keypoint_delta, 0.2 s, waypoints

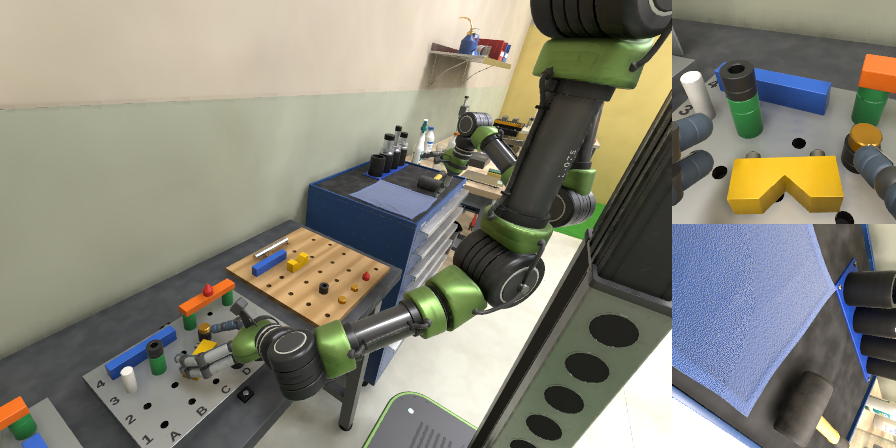R 384 345 1097, -33 67 67, -29 -74 60, 126, tips 0 -75 146, 12 74 147, -12 74 147. L -194 510 424, -90 41 16, 24 13 96, 81, tips 0 49 146, 12 -48 147, -12 -48 147. Base. Camera 1439, 5 47 88, 99 -11 0

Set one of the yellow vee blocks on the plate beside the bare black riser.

Rt500500500i500500500m500500500 L499504499502500507498499499t500500500i500499500m500499500 B500500500
